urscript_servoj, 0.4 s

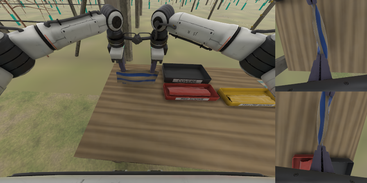R joints 96 18 -86 73 -98 90 -32, 594 -86 150, 23 -1 -97, 97 -5 23, 2. L joints 97 18 -88 71 84 -88 -40, 603 85 150, 23 -1 -97, -97 5 -24, 2. Torso joints 355. Base. Head 0 49. Camera 148 0 472, 66 0 -75, 0 -100 0
servoj([1.6736, 0.3115, -1.4979, 1.2698, -1.7033, 1.5731, -0.5658]) # right
rq_move(251) # right
servoj([1.6899, 0.3066, -1.5280, 1.2351, 1.4677, -1.5328, -0.6950]) # left
rq_move(252) # left
set_torso([0.355])
set_base([0.000, 0.000, 0.0000])
set_head([0.0001, 0.8513])

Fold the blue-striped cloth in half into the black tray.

servoj([1.7579, 0.3817, -1.4628, 1.4586, -1.7125, 1.6099, -0.4941]) # right
rq_move(255) # right
servoj([1.7800, 0.3876, -1.4961, 1.4591, 1.4535, -1.5795, -0.5093]) # left
rq_move(255) # left
set_base([0.000, 0.000, -0.0001])
set_head([0.0018, 0.8512])
